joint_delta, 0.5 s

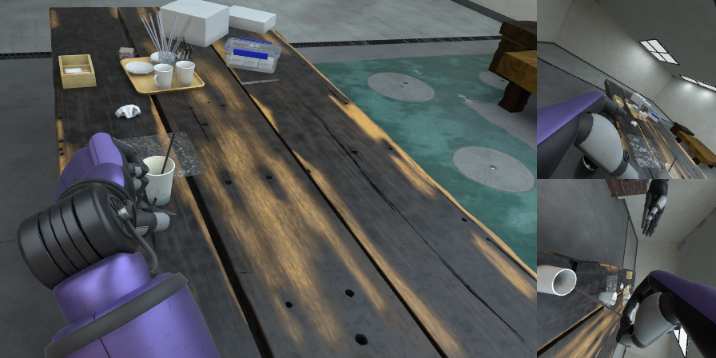R joints 81 53 -35 123 68 -74 -36, 814 -322 282, 79 -16 -59, 21 98 2, 0, tips 29 68 195, 32 94 198, 12 76 119, -17 72 106, -38 70 96. L joints 71 43 -38 146 20 -100 133, 743 222 304, 72 -62 -31, -66 -75 -5, 168, tips 26 18 216, 37 -182 218, 7 -183 219, -22 -184 213, -49 -181 180. Torso joints 236. Camera 323 -693 803, 77 26 -59, 39 -91 11

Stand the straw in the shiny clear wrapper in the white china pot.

R493501500520503517465501t500503499i501498498m500500500r500500500l501500499 L500500500500500499500500
